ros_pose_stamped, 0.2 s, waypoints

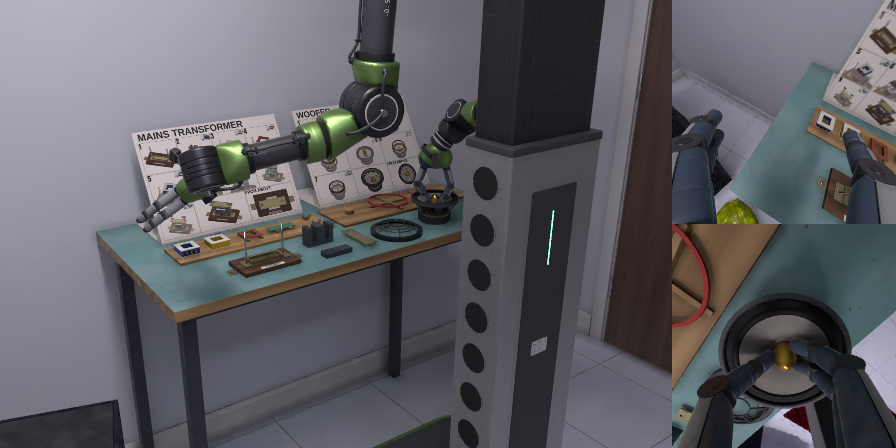R 372 -191 66, -2 0 -100, -69 -72 2, 14, tips 0 -17 145, 12 14 146, -12 15 147. L 346 559 191, 74 27 -61, 41 -90 10, 126, tips 0 75 145, 12 -74 147, -12 -74 147. Base. Camera -975 1011 659, 78 -51 -35, -55 -84 -1
right_pose: {position: {x: 0.3717, y: -0.1912, z: 0.0656}, orientation: {x: 0.928, y: -0.373, z: -0.008, w: 0.005}}
right_gripper: {position: 0.0144}
right_thumb: {thumb_x: 0.0000, thumb_y: -0.0167, thumb_z: 0.1450}
right_index: {index_x: 0.0115, index_y: 0.0141, index_z: 0.1462}
right_middle: {middle_x: -0.0115, middle_y: 0.0154, middle_z: 0.1465}
left_pose: {position: {x: 0.3464, y: 0.5595, z: 0.1913}, orientation: {x: -0.873, y: -0.213, z: -0.437, w: 0.047}}
left_gripper: {position: 0.1261}
left_thumb: {thumb_x: 0.0000, thumb_y: 0.0752, thumb_z: 0.1454}
left_index: {index_x: 0.0115, index_y: -0.0741, index_z: 0.1465}
left_middle: {middle_x: -0.0115, middle_y: -0.0741, middle_z: 0.1465}
base: {forward: 0.0000, left: 0.0000, turn_left: 0.000}

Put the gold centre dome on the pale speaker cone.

right_pose: {position: {x: 0.3709, y: -0.1928, z: 0.0654}, orientation: {x: 0.827, y: -0.562, z: -0.003, w: 0.006}}
right_gripper: {position: 0.0004}
right_thumb: {thumb_x: 0.0000, thumb_y: -0.0046, thumb_z: 0.1409}
right_index: {index_x: 0.0115, index_y: 0.0062, index_z: 0.1434}
right_middle: {middle_x: -0.0115, middle_y: 0.0057, middle_z: 0.1433}
left_pose: {position: {x: 0.3466, y: 0.5591, z: 0.1915}, orientation: {x: -0.872, y: -0.213, z: -0.438, w: 0.047}}
base: {forward: 0.0000, left: -0.0001, turn_left: -0.001}
